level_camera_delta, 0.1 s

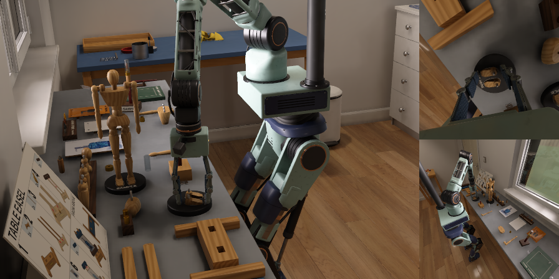R -76 684 1316, 0 100 -1, -100 0 0, 62. Base. Camera 723, -2 37 93, 100 5 0

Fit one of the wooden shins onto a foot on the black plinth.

R500492501500500500500 B500500500
